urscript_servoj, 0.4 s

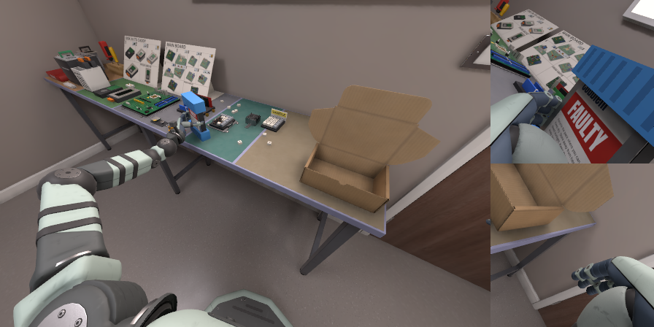R joints 170 -1 -65 119 -49 -27 -28, 366 -425 941, 0 0 -100, 100 0 0, 81, tips 13 -10 103, 18 89 104, 3 90 105, -11 90 102. L joints 98 62 54 76 -26 16 9, 701 413 886, 81 -59 2, -59 -81 -4, 81, tips 16 11 102, 19 -98 98, 4 -97 101, -10 -97 98. Torso joints 524. Base. Head 16 45. Camera 129 23 1260, 68 20 -71, 28 -96 0
servoj([2.9652, -0.0216, -1.1343, 2.0831, -0.8479, -0.4641, -0.4948]) # right
rq_move(0) # right
set_thumb([0.013, -0.010, 0.103]) # right
set_index([0.018, 0.089, 0.104]) # right
set_middle([0.003, 0.090, 0.105]) # right
set_ring([-0.011, 0.090, 0.102]) # right
servoj([1.7121, 1.0846, 0.9482, 1.3234, -0.4579, 0.2794, 0.1604]) # left
rq_move(0) # left
set_thumb([0.016, 0.011, 0.102]) # left
set_index([0.019, -0.098, 0.098]) # left
set_middle([0.004, -0.097, 0.101]) # left
set_ring([-0.010, -0.097, 0.098]) # left
set_torso([0.524])
set_base([0.000, 0.000, 0.0000])
set_head([0.2824, 0.7863])

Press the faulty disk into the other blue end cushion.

servoj([2.9623, -0.0223, -1.1301, 2.0792, -0.8470, -0.4644, -0.4893]) # right
servoj([1.6943, 1.0742, 0.9431, 1.3089, -0.4701, 0.2786, 0.1685]) # left
set_thumb([0.009, -0.035, 0.101]) # left
set_index([0.018, -0.075, 0.103]) # left
set_middle([0.005, -0.074, 0.103]) # left
set_ring([-0.010, -0.079, 0.103]) # left
set_base([0.000, 0.000, -0.0001])
